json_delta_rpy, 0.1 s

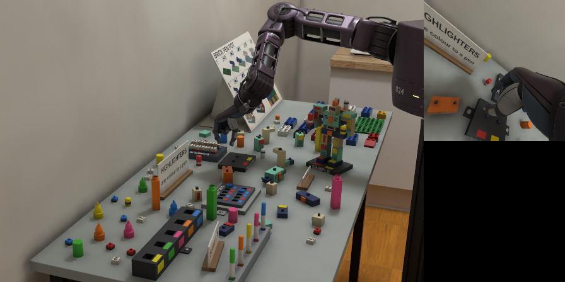R 488 -322 873, 0 1 -100, 60 -80 -1, 15, tips 12 20 104, 13 59 105, 6 36 62, -8 34 55, -18 32 50. Base. Camera 1263 1247 1519, -40 -85 -35, -91 42 1

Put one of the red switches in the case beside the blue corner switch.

{"arm": {"position": {"x": -3.4, "y": -23.3, "z": 0.4}, "rotation": {"roll": 0.1, "pitch": 0.1, "yaw": -1.0}, "grip": 0.18}}
